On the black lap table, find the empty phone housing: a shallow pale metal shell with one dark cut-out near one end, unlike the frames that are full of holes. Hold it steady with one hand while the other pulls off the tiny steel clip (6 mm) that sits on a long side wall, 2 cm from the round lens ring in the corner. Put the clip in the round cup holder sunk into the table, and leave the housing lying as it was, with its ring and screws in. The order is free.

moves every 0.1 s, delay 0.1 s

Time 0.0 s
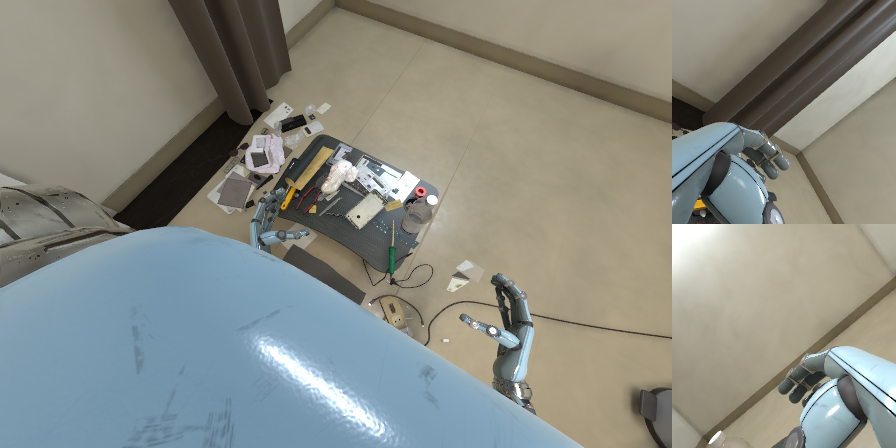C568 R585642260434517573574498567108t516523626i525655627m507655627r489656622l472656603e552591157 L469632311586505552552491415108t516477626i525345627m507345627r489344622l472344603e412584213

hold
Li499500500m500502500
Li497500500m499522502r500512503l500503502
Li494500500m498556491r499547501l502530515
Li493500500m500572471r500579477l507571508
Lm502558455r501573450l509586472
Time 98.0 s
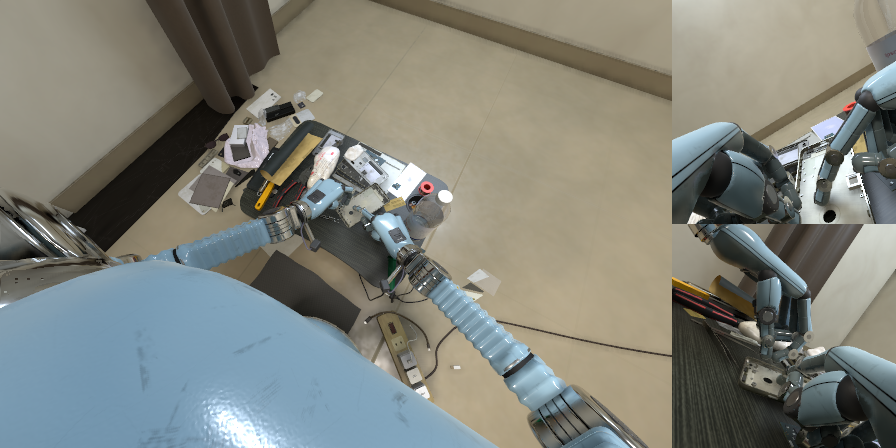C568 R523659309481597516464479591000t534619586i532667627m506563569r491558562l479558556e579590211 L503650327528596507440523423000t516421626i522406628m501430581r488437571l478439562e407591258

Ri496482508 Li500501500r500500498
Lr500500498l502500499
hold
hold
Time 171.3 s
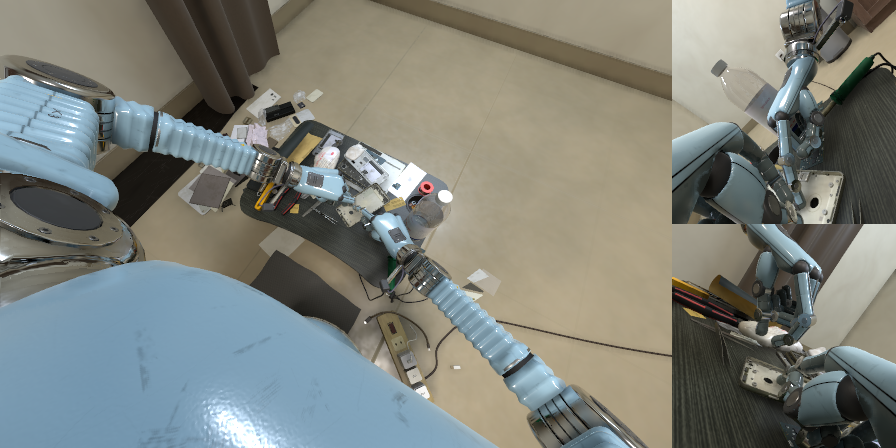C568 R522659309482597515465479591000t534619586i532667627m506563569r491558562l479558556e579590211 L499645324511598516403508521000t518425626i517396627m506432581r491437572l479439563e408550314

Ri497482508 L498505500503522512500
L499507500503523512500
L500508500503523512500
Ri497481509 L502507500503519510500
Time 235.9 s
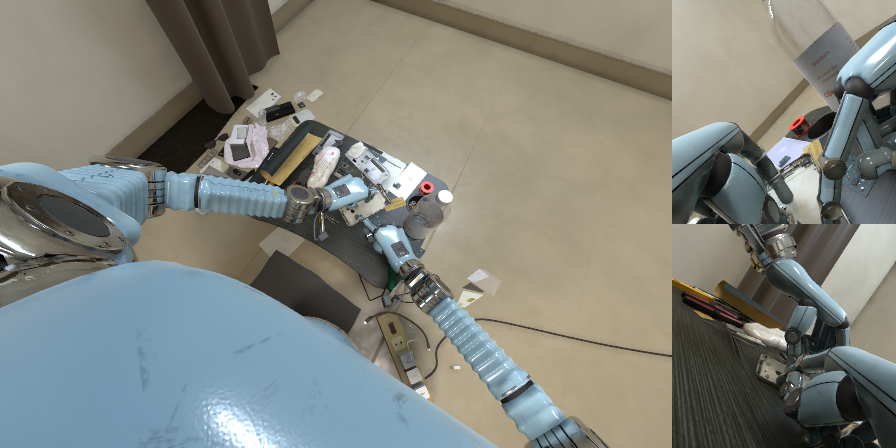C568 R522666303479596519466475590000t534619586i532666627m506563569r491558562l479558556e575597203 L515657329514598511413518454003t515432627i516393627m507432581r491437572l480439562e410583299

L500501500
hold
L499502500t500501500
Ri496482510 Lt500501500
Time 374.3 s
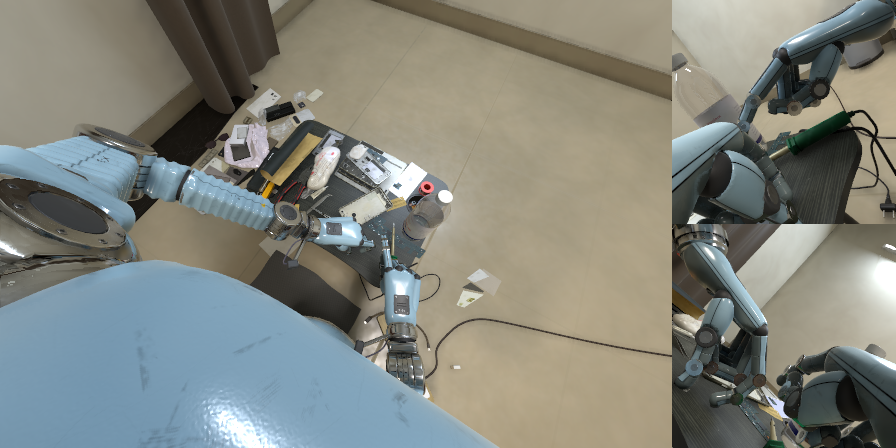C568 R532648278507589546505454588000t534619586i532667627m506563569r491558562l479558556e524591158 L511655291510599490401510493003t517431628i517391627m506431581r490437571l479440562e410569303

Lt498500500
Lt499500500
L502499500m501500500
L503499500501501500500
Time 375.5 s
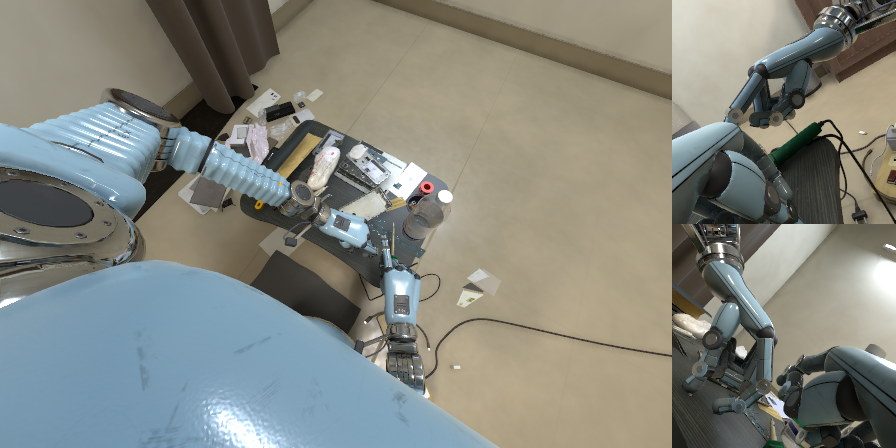C568 R532648278507589546505454588000t534619586i532667627m506563569r491558562l479558556e523591158 L513655289506599487405510530002t518430628i517391627m507431581r490437571l479440562e420564314

hold
hold
L500499501500493501500
L500500502501486503500
L500500501501483503500
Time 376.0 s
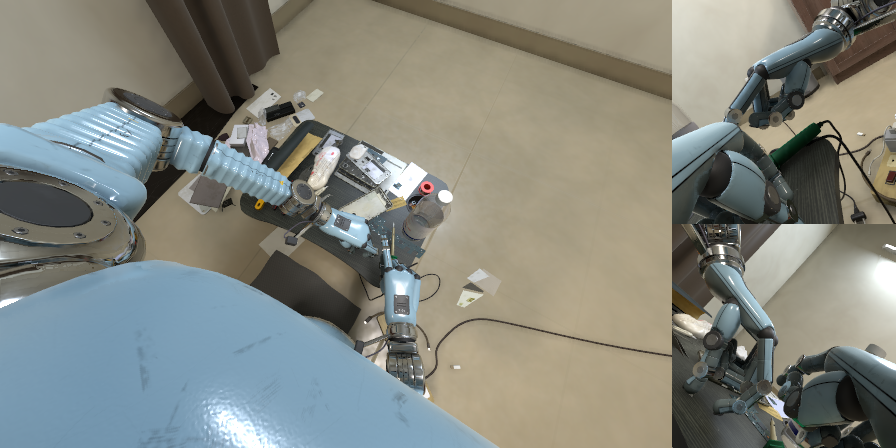C568 R532648278507589546505454588000t534619586i532667627m506563569r491558562l479558556e523591158 L513655289506599487404510527002t518430628i517391627m507431581r490437571l479440562e420564314

L501500501501483502500
L501500502500484502500e496503497
L500500501500485502500
L500500501501491501500
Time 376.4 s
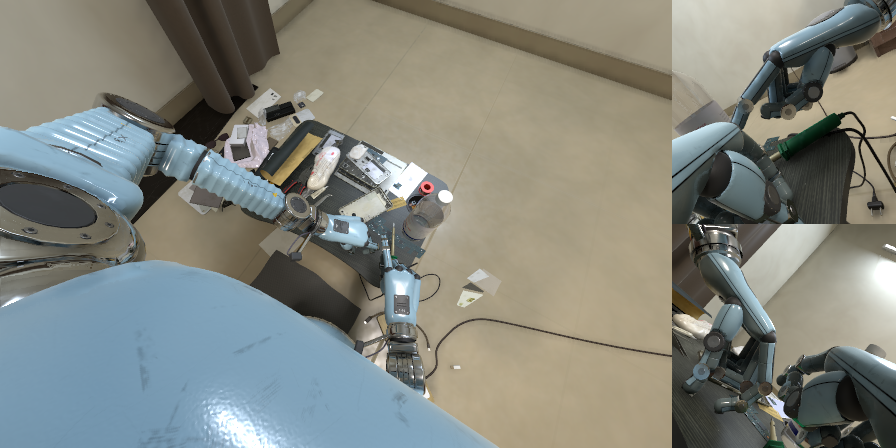C568 R532647278507588546505454588000t534619586i532667627m506563569r491558562l479558556e524591158 L513655290505599489400505502002t518430628i517391627m507431581r490437571l479440562e418564312

L500501500501497501500
hold
hold
L500500500
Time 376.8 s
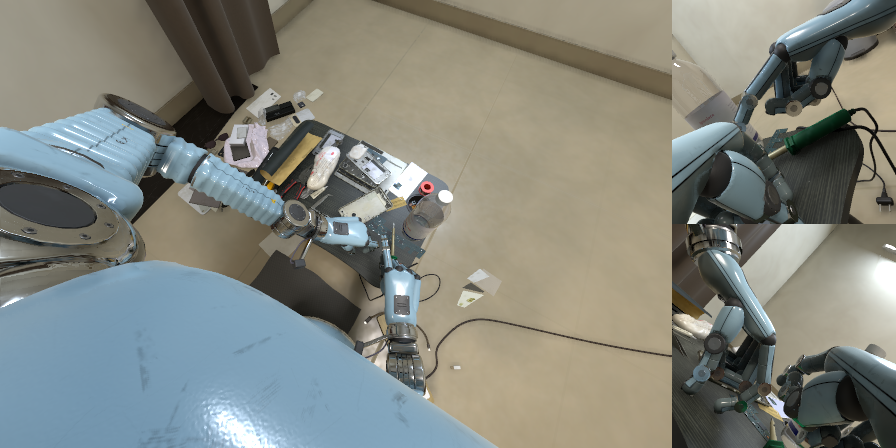C568 R530653280506589546505454588000t534619586i532667627m506563569r491558562l479558556e522596160 L511661292504599490400503494002t518430628i517391627m507431581r490437571l479440562e416570313

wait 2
L501500499500507500500
L502500498500514500500t498501500
L502500498499516500500
L501500498499517500500t497501500
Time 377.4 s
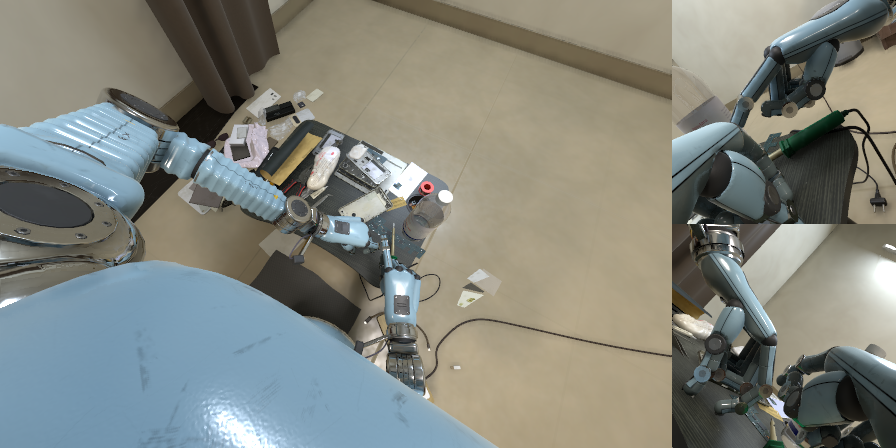C568 R530653280506589546505454588000t534619586i532667627m506563569r491558562l479558556e522596160 L512661292503599490400504504002t517430628i517391627m507431581r490437571l479440562e418569316

L501500498500517500500
L502500499500517500500
L502500499500517500500t497501499
L501500499500515500500t496501499
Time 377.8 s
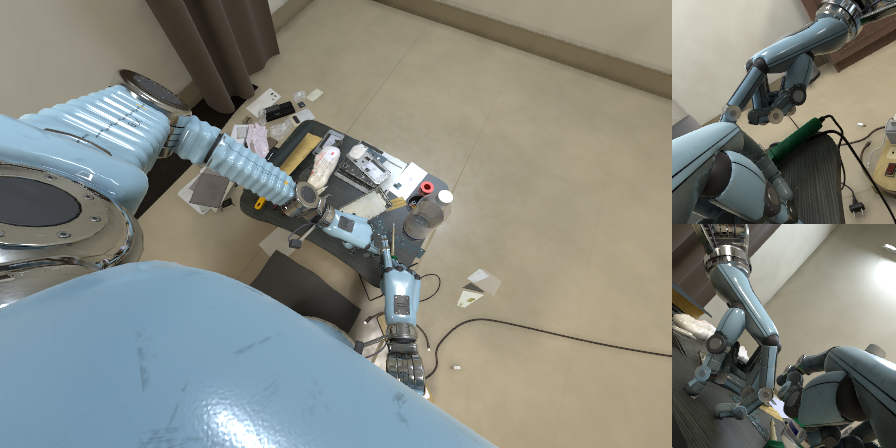C568 R530653280507589546505454588000t534619586i532667627m506563569r491558562l479558556e522596160 L512661291501599489404504529002t517430628i517391627m507431581r490437571l479440562e424566320

L500500499500509500500
Lt498499500
Lt498499500
hold
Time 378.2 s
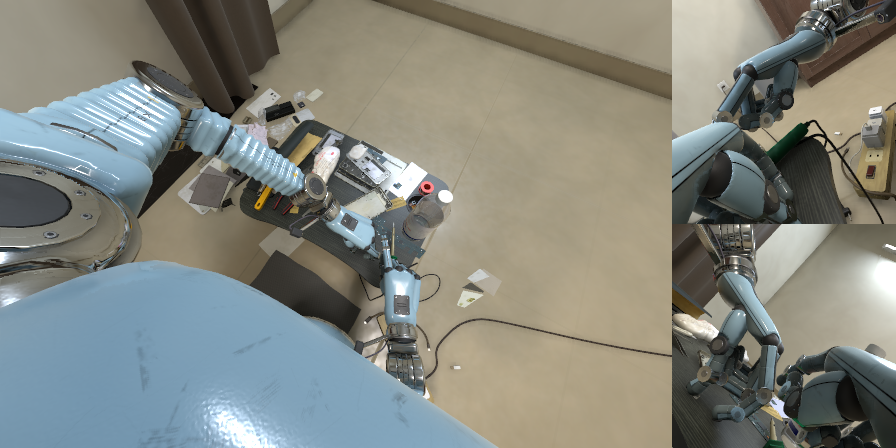C568 R530653280506589546505454588000t534619586i532667627m506563569r491558562l479558556e522596160 L512661291499599489410504543004t517431628i517391627m507430581r490437571l479440562e428565322

hold
L499497500500498501500
L498494500500495501500t497499500
L498492500501490502500t499499500
R501499500500499500500 L497494501502485503500
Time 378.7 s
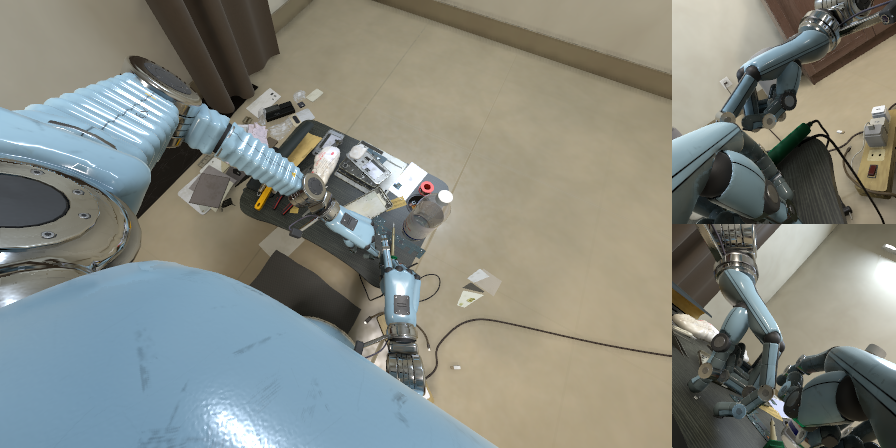C568 R530653280506589546505454588000t534619586i532667627m506563569r491558562l479558556e522596160 L512660291499599489408503540003t517431628i517391627m507430581r490437571l479440562e427564323

R505497502500495500500 L496496502502483503500
R509494505500491501500 L496498501502482503500t499501500
R512493508500487501500 L497499501502482504500
R514494510500484501500 L496501501502483504500
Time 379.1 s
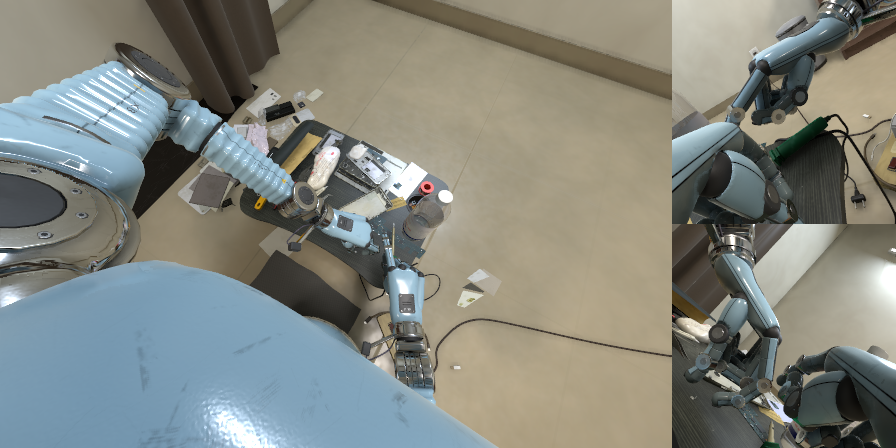C568 R532652281503589546499454589000t534619586i532667627m506563569r491558562l479558556e532597160 L510658292496600491401498516003t517430628i517391627m507431581r490437571l479440562e425560323

R513496510500483501500 L496503501502486503500e500504498
R512498510500483502500 L497504500501490502500
R510501510500483502500 L498503501501494501500
R509504510500484501500 L499503501501497500500
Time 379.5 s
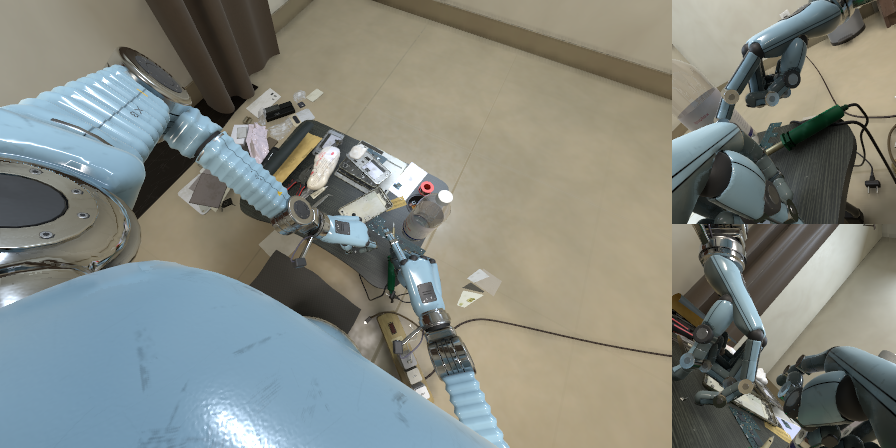C568 R536650285490588546478453586000t534619586i532667627m506563569r491558562l479558556e562594168 L509659292493599492400493494003t518431628i517391627m507431581r490437571l479440562e425562323

R506505508500486501500 L500502501500499500500
R504505507500488501500 Lt498499500
R502505505500491500500 L500500500500500500500
R501504503500494500500
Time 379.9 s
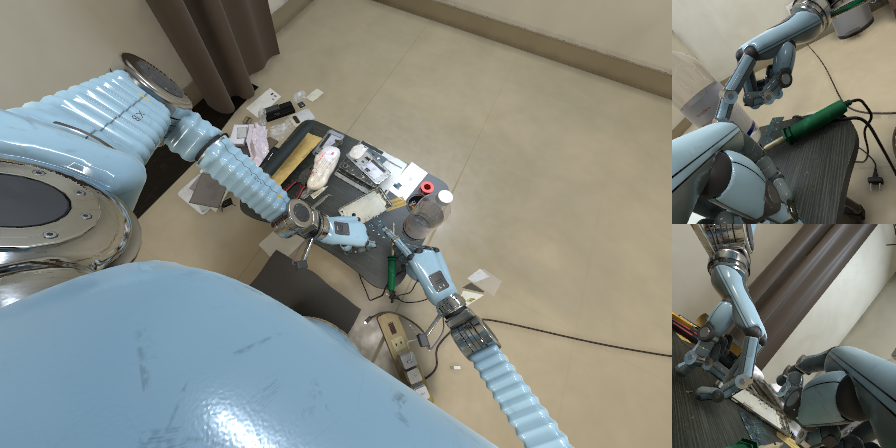C568 R539652289479588543461453579000t534619586i532667627m506563569r491558562l479558556e579590181 L508660292493599492401492491003t518431628i517391627m507431582r490437571l479440562e425563322

hold
hold
hold
L499500498500492500500
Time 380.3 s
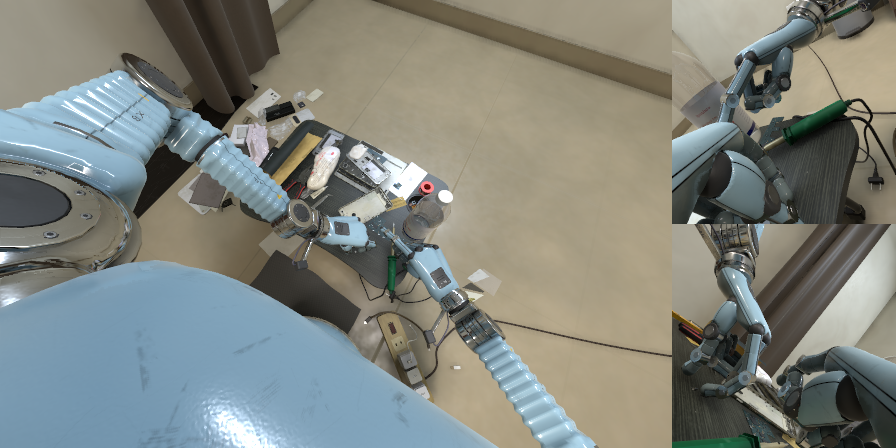C568 R539653289477588541457453577000t534619586i532667627m506563569r491558562l479558556e581589185 L508660292493599492401492491002t518430628i517391627m507431582r490437571l479440562e424563322

L499500497500484500500
L499500497500482500500
L500500497501482500500e498516490
L499500497501481500500
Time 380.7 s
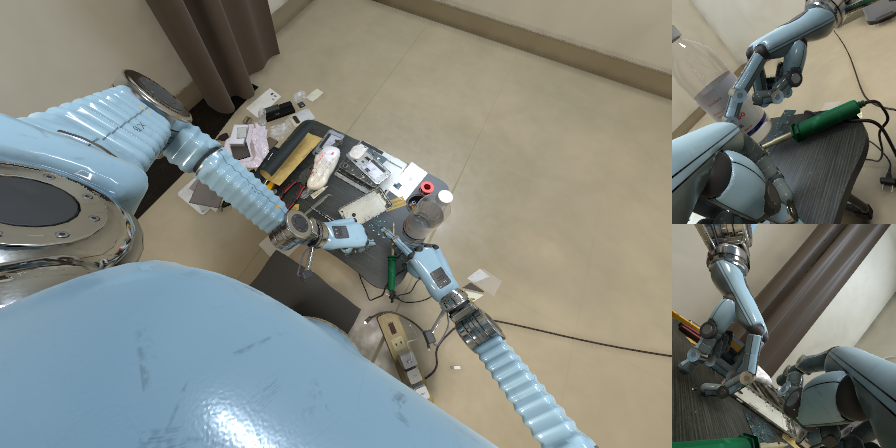C568 R539653289477588541457453577000t534619586i532667627m506563569r491558562l479558556e581589185 L508660292494599491404492473002t518430628i517391627m507431582r490437571l479440562e422567319

L500500497500480500500
L500501497500480500500
L500501497501482500500e504521486
L499501498501488500500
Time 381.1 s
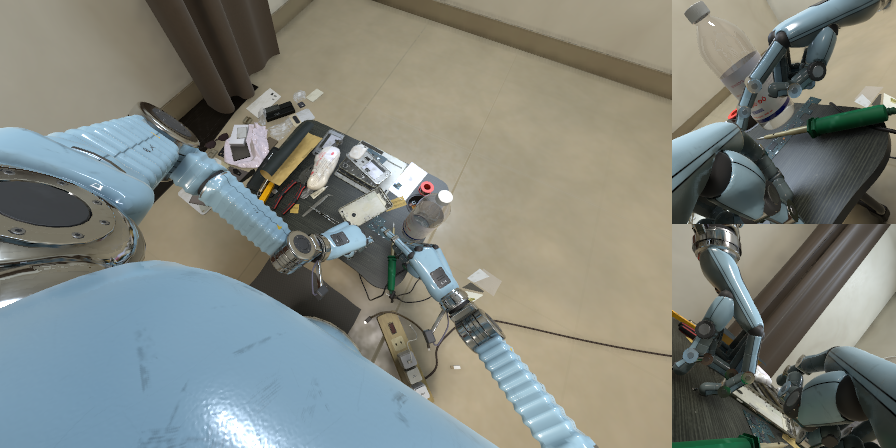C568 R539653290477588541457453577000t534619586i532667627m506563569r491558562l479558556e581589185 L508660291497599490416492446002t518430628i517391627m507431582r490437571l479440562e422576313

L499501499500492500500
L499500499500492500500
L498500498501490500500
L498500498501488500500
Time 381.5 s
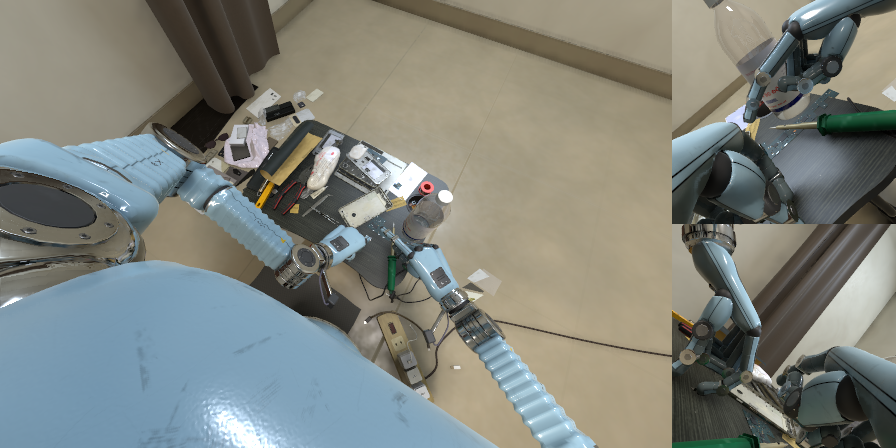C568 R539653290477588541457453577000t534619586i532667627m506563569r491558562l479558556e581589185 L508661290499599489426492433002t518430628i517391627m507431582r490437571l479440562e423581309

L498500498500487500500
L499499499500487500500e506513489
L499499498500487500500
L499500498501486500500
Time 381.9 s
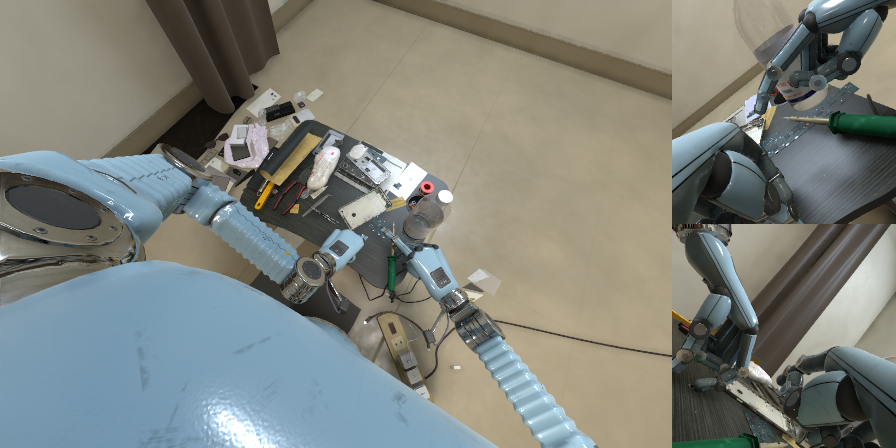C568 R539653290477588541457453577000t534619586i532667627m506563569r491558562l479558556e581589185 L507660289501599490440492420002t518430628i517391627m507431582r490437571l479440562e424587304

L498501498501487500500
L499500499500492500500
hold
hold
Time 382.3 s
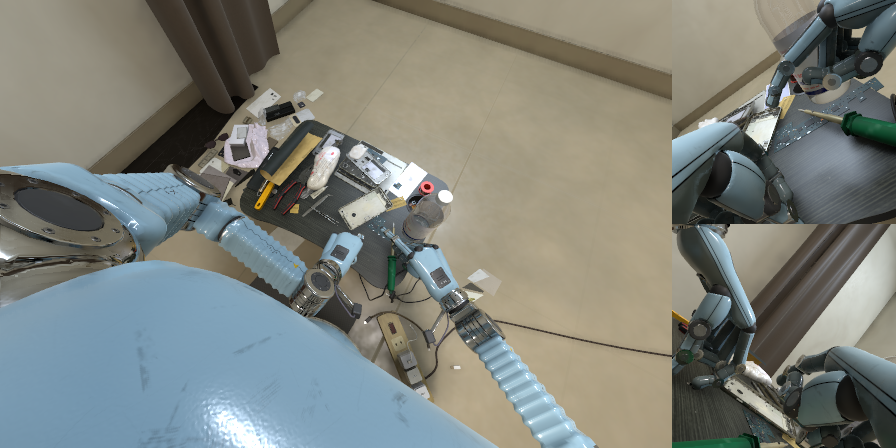C568 R539653290477588541457453577000t534619586i532667627m506563569r491558562l479558556e581589185 L507661289503599490455492411002t518430628i517391627m507431582r490437571l479440562e426592298

L502498500
L503497501501502500500
L501495504500508500500e498488514
L498494507500515500500e491477524
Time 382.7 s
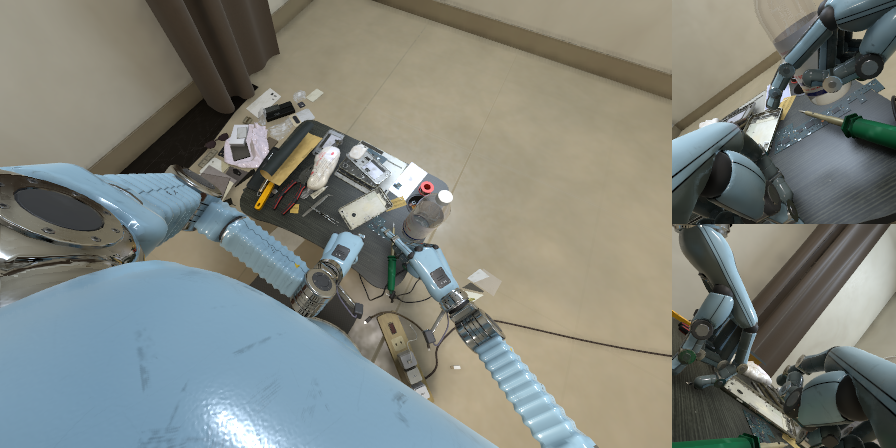C568 R539653290477588541457453577000t534619586i532667627m506563569r491558562l479558556e581589185 L507660289502600491454493411002t518430628i517391627m507431582r490437571l479440562e427592299

L497494509500518500500
L497494508500518500500
L498495506499513500500
L498497504499508500500
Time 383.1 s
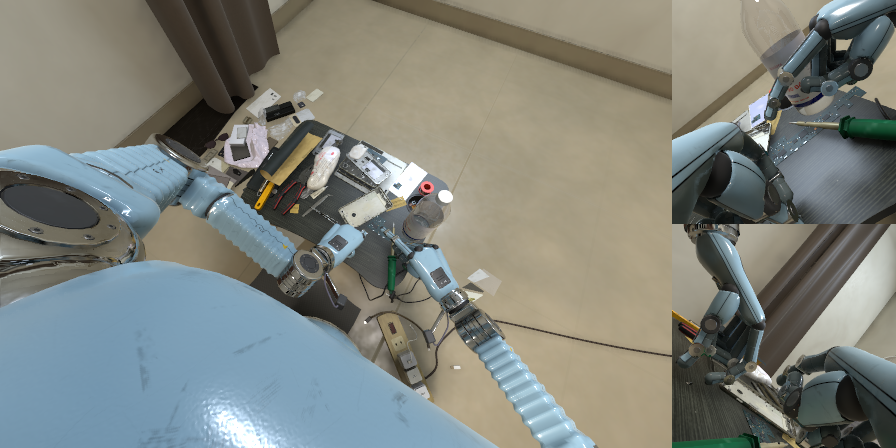C568 R539653290477588542457453577000t534619586i532667627m506563569r491558562l479558556e581589185 L506657292500600491434493425002t518430628i517391627m507431582r490437571l479440562e422582308

L499498501500504500500
hold
hold
hold
L499502500500508500500
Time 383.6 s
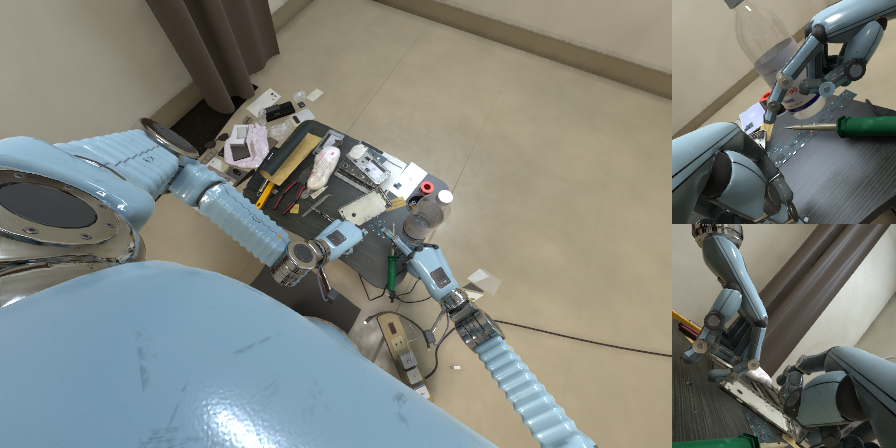C568 R539653290477588541457453577000t534619586i532667627m506563569r491558562l479558556e581589185 L506657293499600490429493430002t518430628i517391627m507431582r490437571l479440562e421578310

L498505500500516500500
L498506501500518500500e497481513
L497506500499517500500
L498504500499514500500
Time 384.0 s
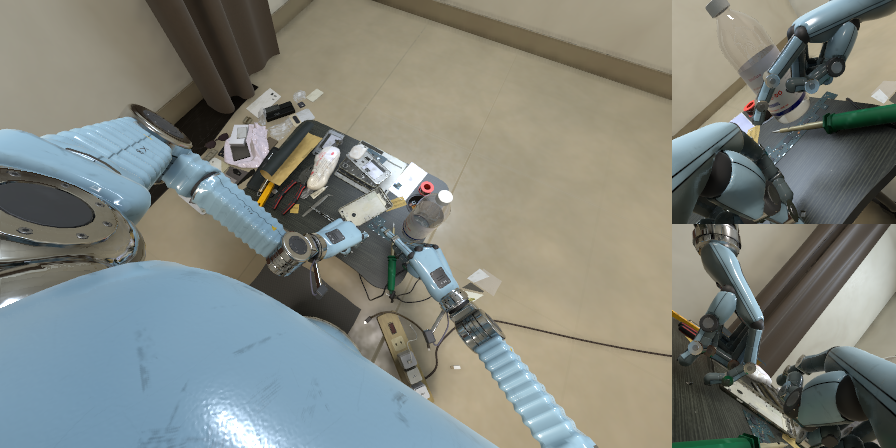C568 R539653290477588541457453577000t534619586i532667627m506563569r491558562l479558556e581589185 L505659293497600491417492445002t518430628i517391627m507431582r490437571l479440562e420573314

L498503500500511500500
L498502499
L498501499
L499501498
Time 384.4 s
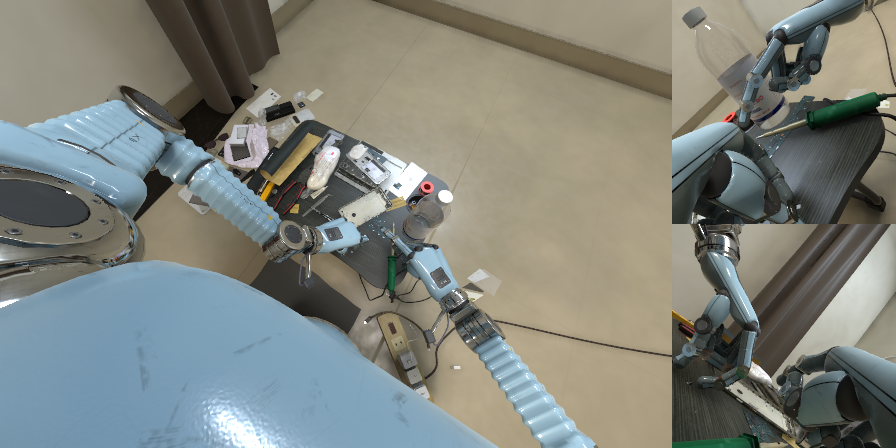C568 R539653290477588541457453577000t534619586i532667627m506563569r491558562l479558556e581589185 L504660293496599491409492459002t518430628i517391627m507431582r490437571l479440562e419569316

L499501498500500500500
L498500498
L497500498
L497500497
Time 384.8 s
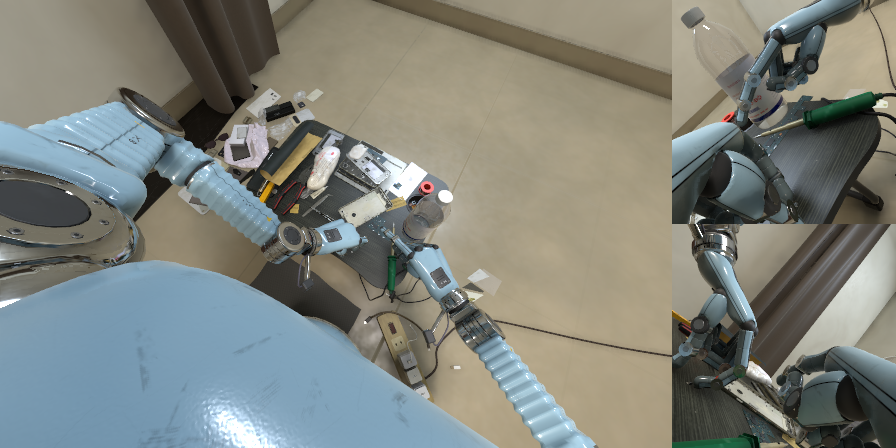C568 R539653290477588541457453577000t534619586i532667627m506563569r491558562l479558556e581589185 L504660292496599491409492459002t518430628i517391627m507431582r490437571l479440562e418570315

L498499496
L498499496
L498500497
L498500497
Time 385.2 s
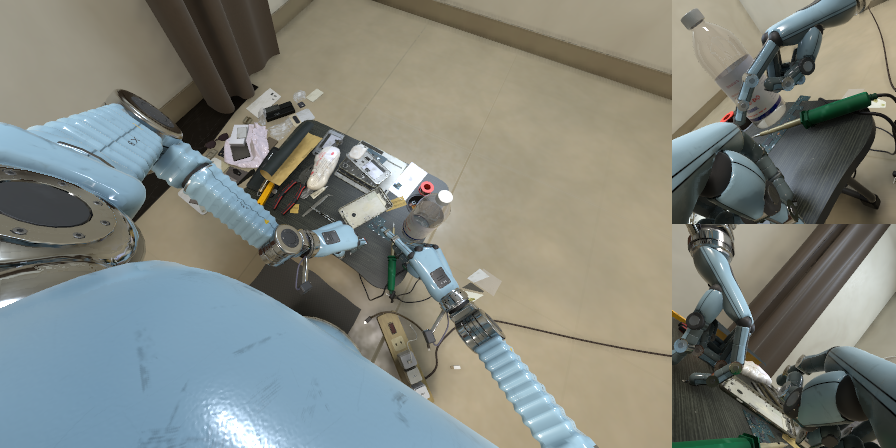C568 R539653290477588541457453577000t534619586i532667627m506563569r491558562l479558556e581589185 L503660291496599491409492459002t518430628i517391627m507431582r490437571l479440562e417570315

L498500498
L498500498
hold
hold
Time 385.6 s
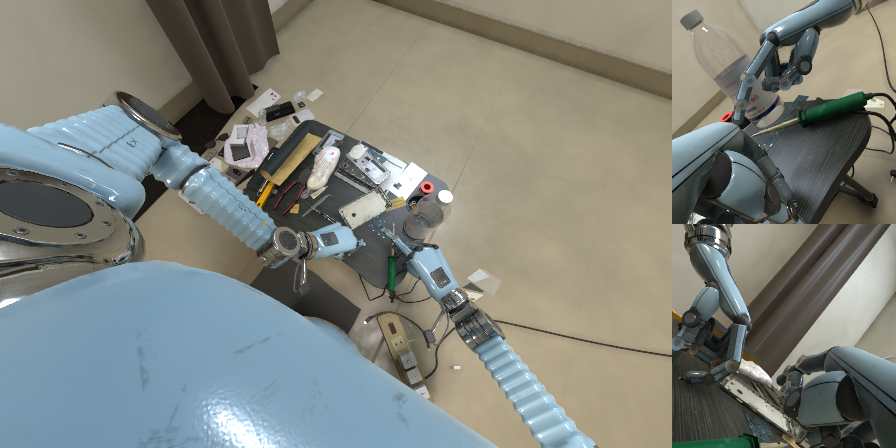C568 R539653290477588541457453577000t534619586i532667627m506563569r491558562l479558556e581589185 L502660290496599491409492459002t518430628i517391627m507431582r490437571l479440562e417570314

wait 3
L500499501
L499499500
L498500499
L498500498
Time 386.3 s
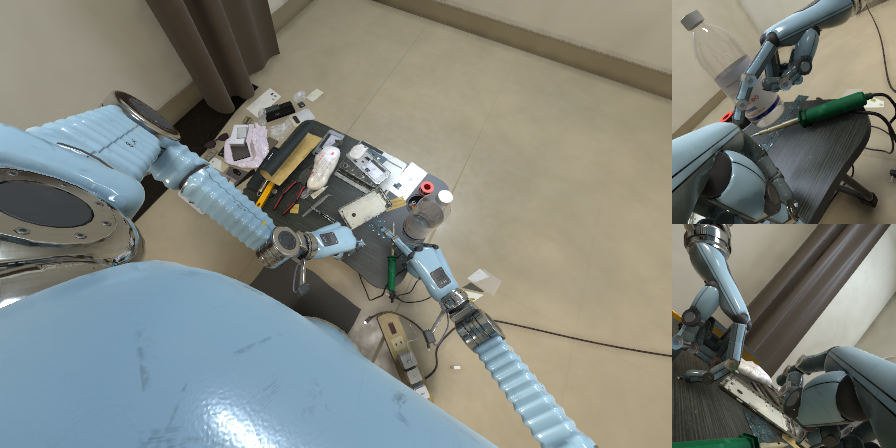C568 R539653290477588541457453577000t534619586i532667627m506563569r491558562l479558556e581589185 L502660290496599491409492459002t518430628i517391627m507431582r490437571l479440562e417570314

L498500497
L498499497
L498499497
L498500497
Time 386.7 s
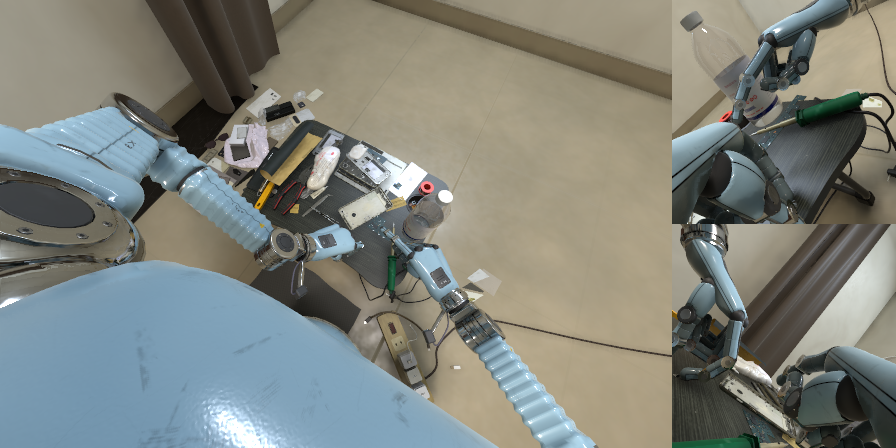C568 R539653290477588541457453577000t534619586i532667627m506563569r491558562l479558556e581589185 L501660289496599491409492459002t518430628i517391627m507431582r490437571l479440562e416570314

L498500497
L498500497e501499501
L498500498
hold
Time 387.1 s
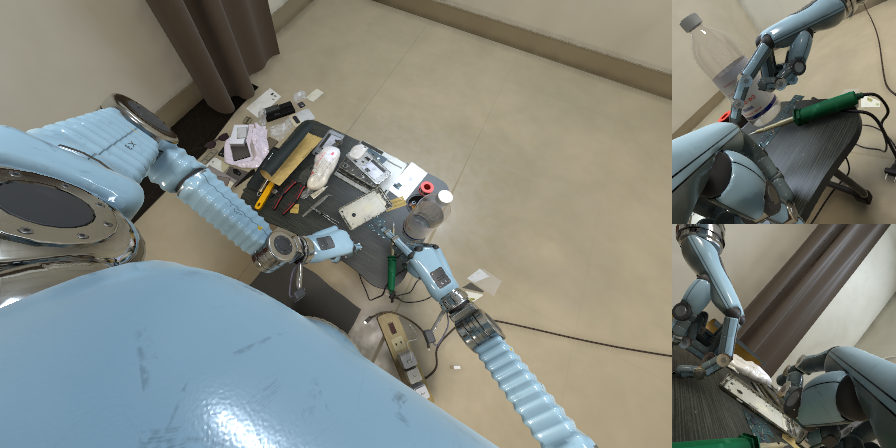C568 R539653290477588541457453577000t534619586i532667627m506563569r491558562l479558556e581589185 L500660287496599491409492459002t518430628i517391627m507431582r490437571l479440562e416570313

hold
L501499500500503500500
L501499502500507500500
L501499505500511500500
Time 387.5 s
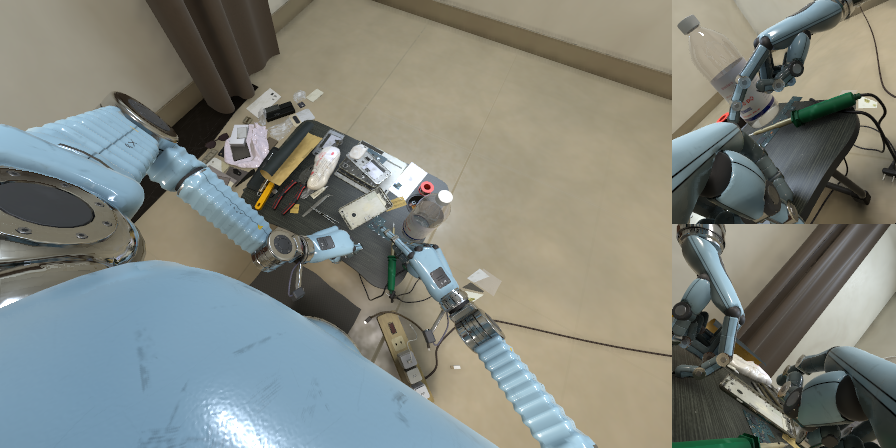C568 R541648288477588542457453577000t534619586i532667627m506563569r491558562l479558556e583583183 L502655285496599491408492462002t518430628i517391627m507431582r490437571l479440562e418564312

L501500506500514500500
L500500506500515500500
L498499506499515500500
L498499505499512500500
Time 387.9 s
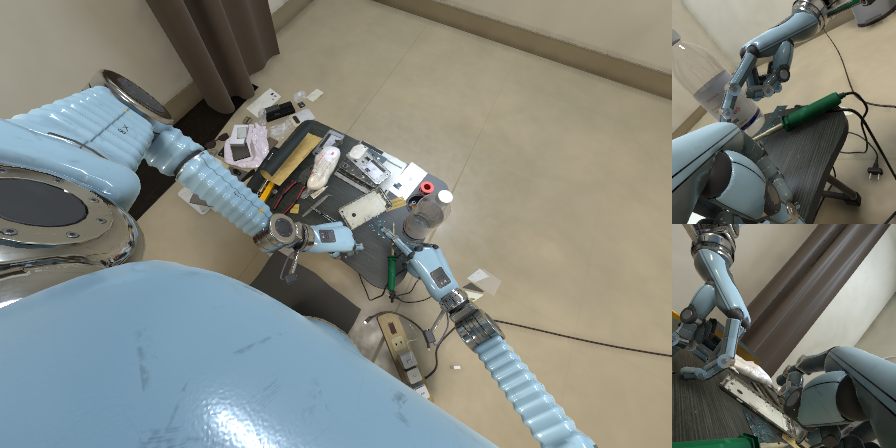C568 R541648288477588542457453577000t534619586i532667627m506563569r491558562l479558556e583583183 L502655288494599492402492482002t518430628i517391627m507431582r490437571l479440562e418559316

L499499503500509500500
hold
hold
hold
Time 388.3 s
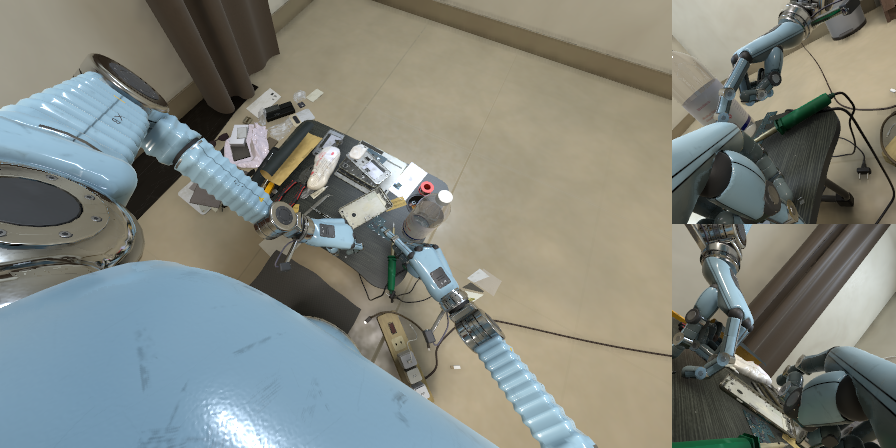C568 R541648288477588542457453577000t534619586i532667627m506563569r491558562l479558556e583583183 L501654289493599493401492493002t518430628i517391627m507431582r490437571l479440562e419555318

L499500498
L498500497
L498500497
L499500498
L499500498
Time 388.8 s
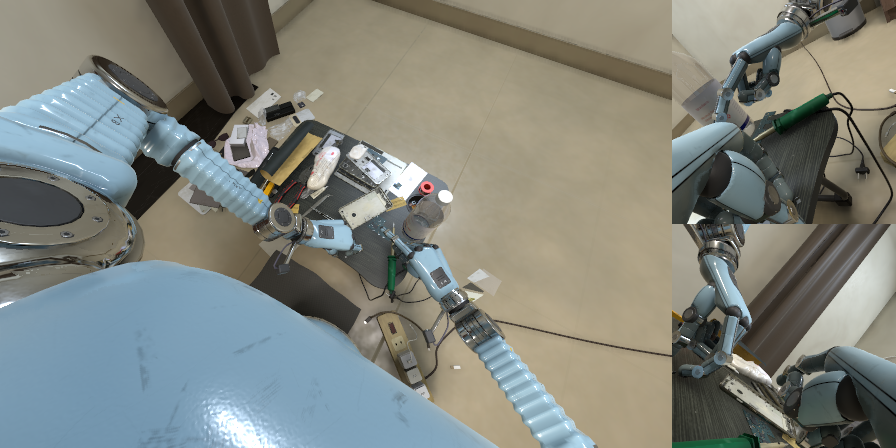C568 R541648288477588542457453577000t534619586i532667627m506563569r491558562l479558556e583583183 L501655288493599493401492493002t518430628i517391627m507431582r490437571l479440562e418556317

L498500498
L498500497
L498500497e501499502
hold
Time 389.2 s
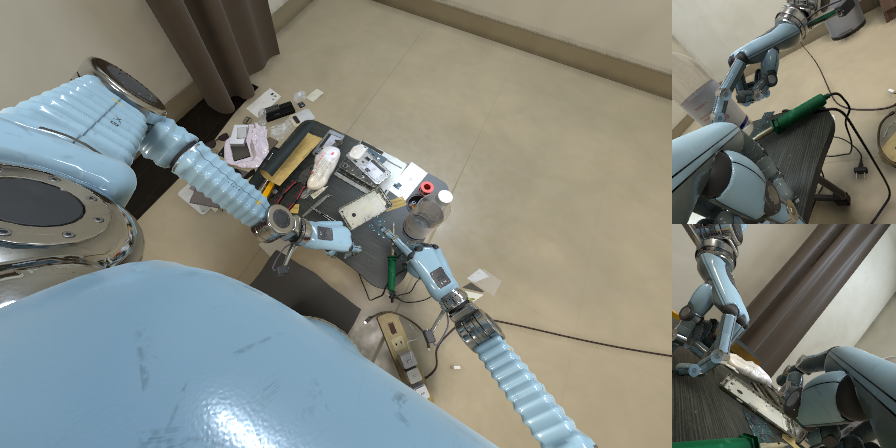C568 R541648288477588542457453577000t534619586i532667627m506563569r491558562l479558556e583583183 L500655287493599493401492493002t518430628i517391627m507431582r490437571l479440562e418556317

L499499499
hold
L499500499
hold
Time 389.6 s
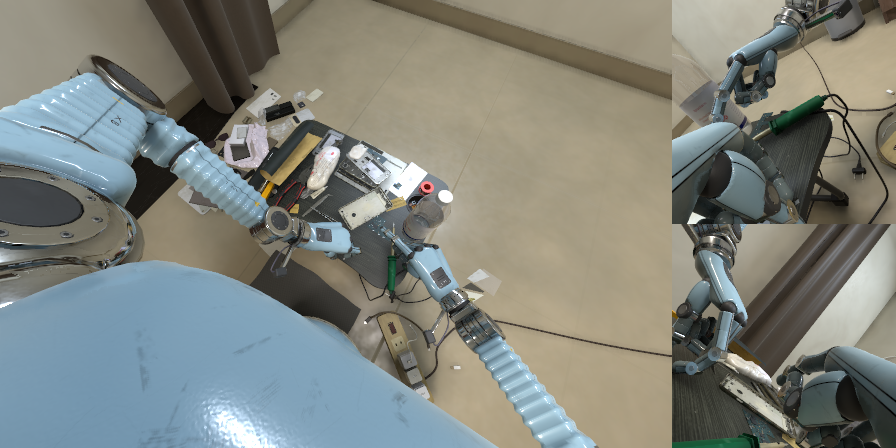C568 R539653290477588541457453577000t534619586i532667627m506563569r491558562l479558556e581589185 L498660288493599493401492492002t518430628i517391627m507431582r490437571l479440562e416561319

hold
hold
L500498500500499500500
L500497500500498500500
L501495500500497500500
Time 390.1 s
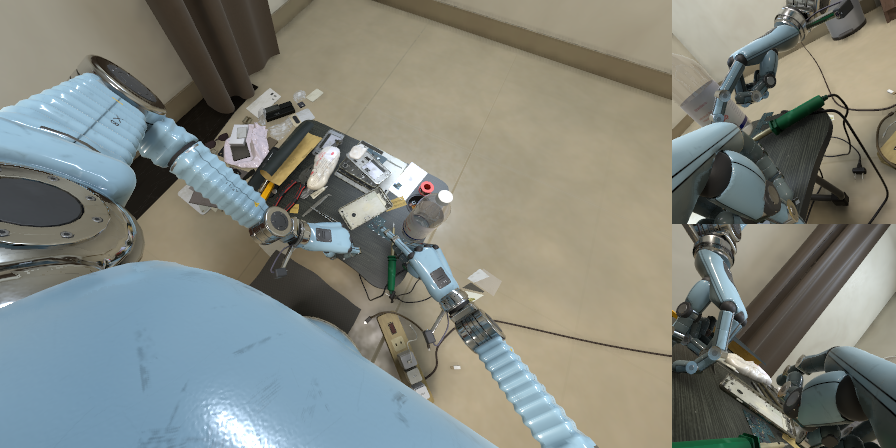C568 R539653289477588541457453577000t534619586i532667627m506563569r491558562l479558556e581589185 L498660288493599492401492491002t518430628i517391627m507431582r490437571l479440562e416561319

L501494500500496499500
L500497500501493495500
L498500498503490491500
L497501497504488490500
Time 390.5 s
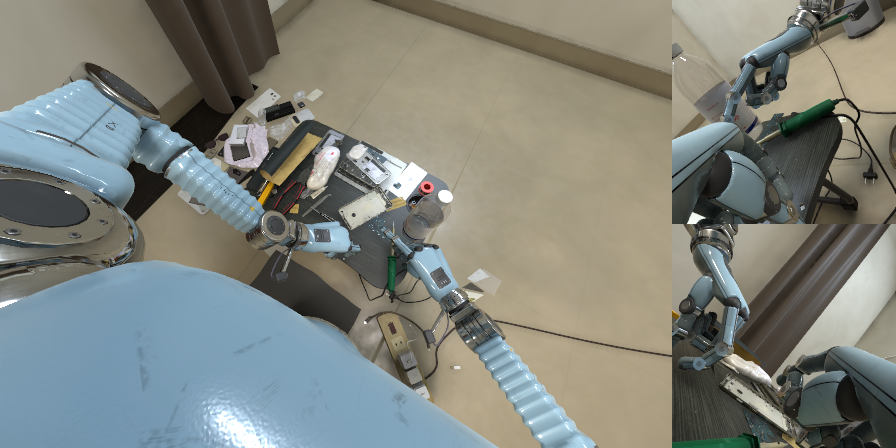C568 R539653289477588541457453577000t534619586i532667627m506563569r491558562l479558556e581589185 L498658288498600493402497483002t518430628i517391627m507431582r490437571l479440562e413562317

L497501497504488489500t499498499i500505500
L498501497503489489500t499496498
L498501497503489489500e491519478
L499502497504488489500t498499499i500501499m501500499r500500499l501500499
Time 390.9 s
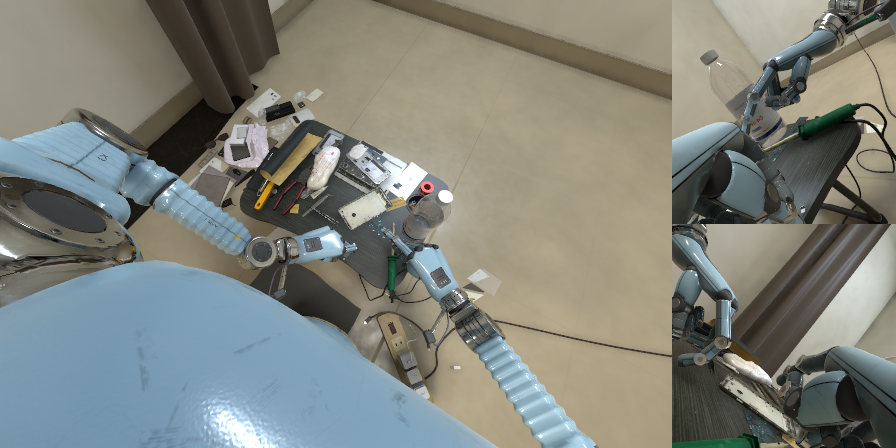C568 R539653290477588541457453577000t534619586i532667627m506563569r491558562l479558556e581589185 L498658287515599499407513466000t518428627i517395627m507430581r490437571l479440562e405570306

L499502496504488489500t498498499i500502500m501501501r500500501l501500500
L498502496504489489500
L499502497504489489500t498499499r500500501l501500501
L500502497503488489500m500499500
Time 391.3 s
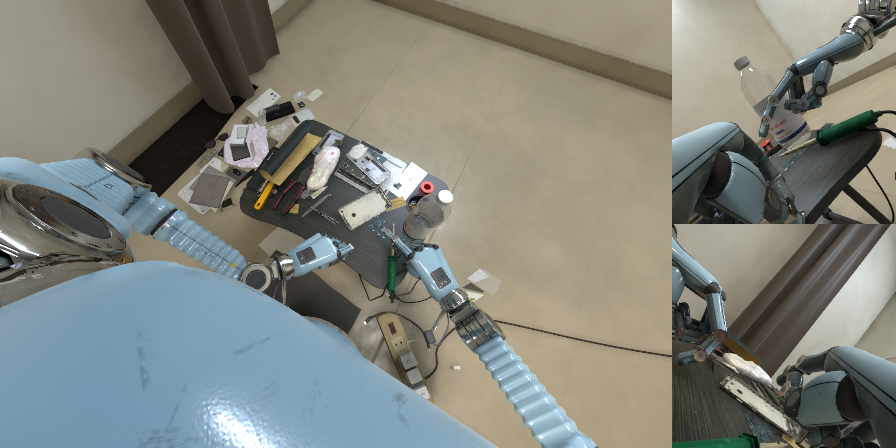C568 R539653289477588541457453577000t534619586i532667627m506563569r491558562l479558556e581589185 L498659287530595509418531452000t519424626i517396627m507432582r491437572l479440562e403579296

L500502497503488490500
L500502497503489490500m500499500
L500502497504489490500t498500500
L500502497504488490500
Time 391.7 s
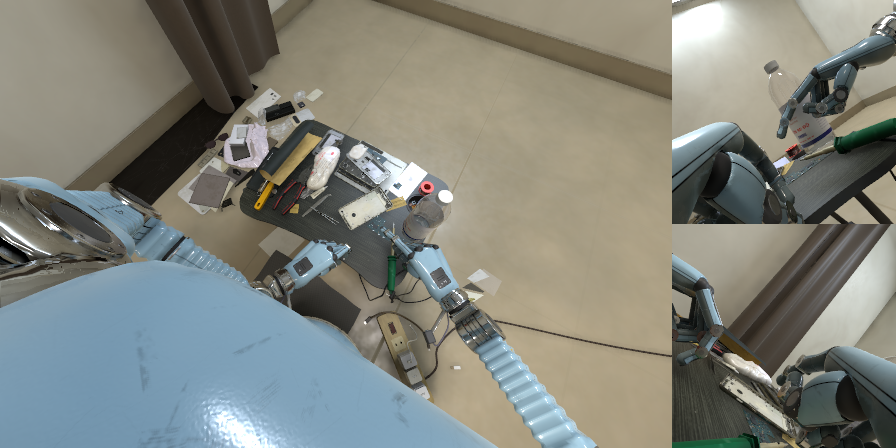C568 R539653289477588541457453577000t534619586i532667627m506563569r491558562l479558556e581589185 L499659286543588519433545441000t518425626i517396627m507431582r491437572l479440563e404587286

L500502496503489490500
L501501498502494494500
L501500499501498498500
L500500500
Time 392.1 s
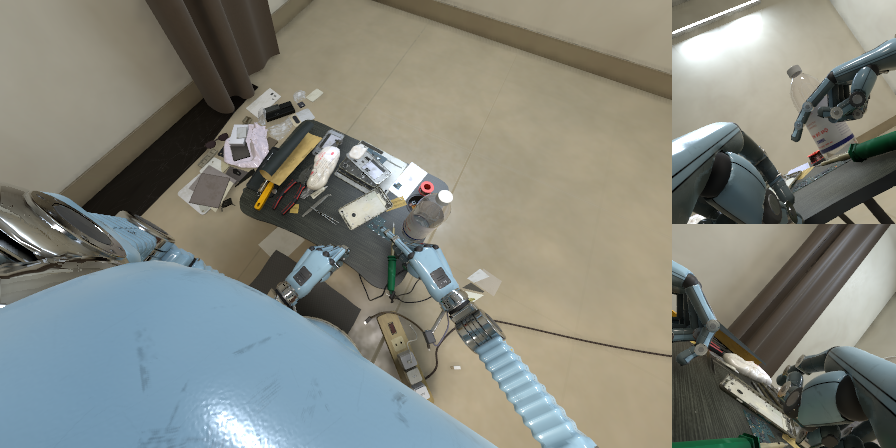C568 R539653289477588541457453577000t534619586i532667627m506563569r491558562l479558556e581589185 L499660285550582528447555435000t518425626i517396628m507431582r491437572l479440563e408594277

hold
hold
L500502501
L500504501
L501505501
